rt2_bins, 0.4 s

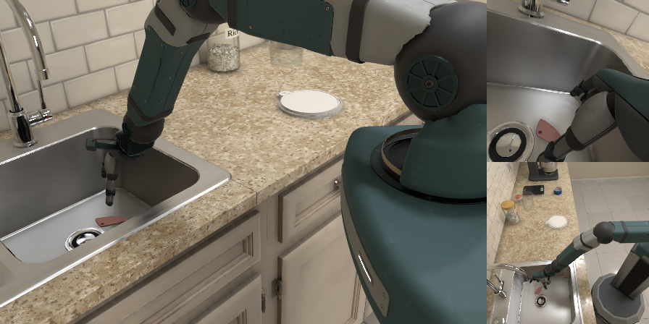R 569 -488 846, 34 12 -93, 31 -95 -1, 72, tips 15 -12 123, 15 106 124, 6 44 74. Camera 257 437 1442, 1 -86 -51, -100 1 -3

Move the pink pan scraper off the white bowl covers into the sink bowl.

0 115 141 194 123 139 143 63 128 128 128 128 128 128 128 128 128
